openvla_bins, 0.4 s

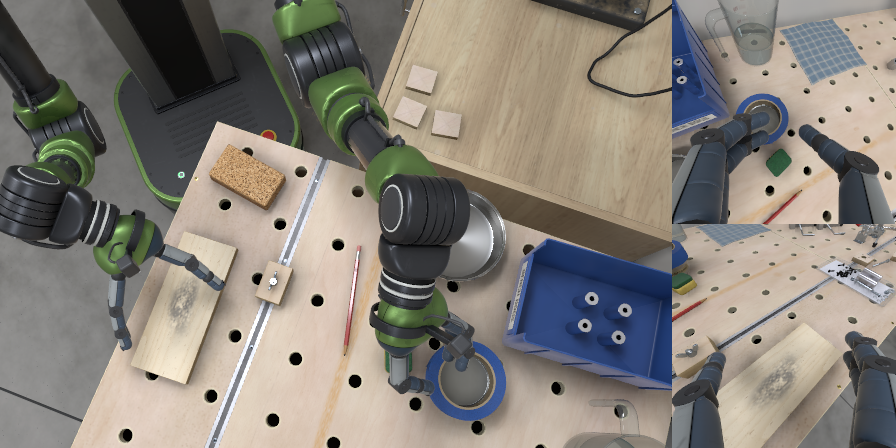R -238 121 842, 38 82 43, -84 50 -22, 126, tips 0 -75 146, 12 74 147, -12 74 147. L 129 183 734, 40 68 61, -73 64 -23, 32, tips 0 25 146, 12 -24 147, -12 -24 147. Camera 930, -1 -25 -97

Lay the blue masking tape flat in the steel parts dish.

128 128 128 128 128 128 255 128 128 128 128 128 128 128 128 128 139 160 174 137 119 129 64 128 128 128 128 128 128 128 128 128
